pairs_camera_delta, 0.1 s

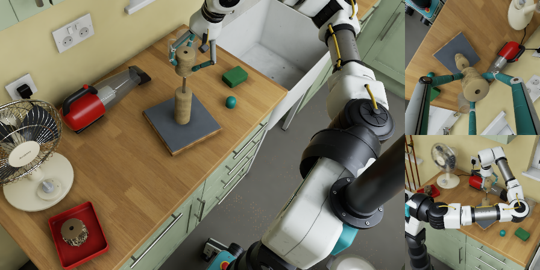R -50 -220 959, -36 36 86, -75 -65 -4, 53, tips 0 -33 199, 29 17 199, -28 16 199. Camera 995, 9 -55 -83

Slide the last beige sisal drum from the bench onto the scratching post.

position x=+1 y=+3 z=+8 rotation rx=+0.1 ry=+0.0 rz=+0.0 grip=-15 thumb thumb_x=+0 thumb_y=+14 thumb_z=-3 index index_x=-17 index_y=-9 index_z=-4 middle middle_x=+17 middle_y=-12 middle_z=-5
